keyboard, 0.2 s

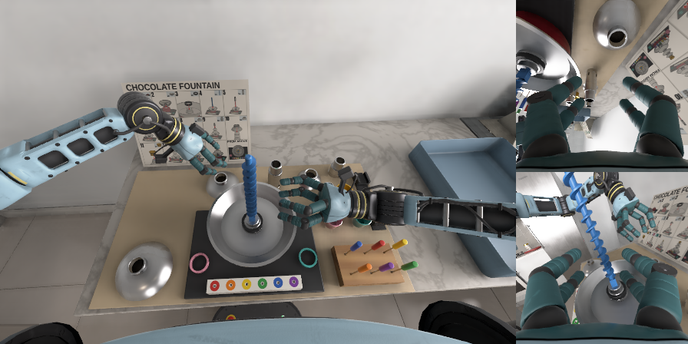R 61 408 223, -99 2 11, 11 33 94, 54, tips 19 -35 131, 19 35 131, -19 35 131, -19 -35 131. L -122 446 371, 48 86 19, -38 0 93, 54, tips 19 35 131, 19 -35 131, -19 -35 131, -19 35 131. Base. Head -3 54. Camera 645, 0 81 59, 100 0 0

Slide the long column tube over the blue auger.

R> d43 f11 w5 q1 L> d47 f2 w7 i2 e1 l4 x1
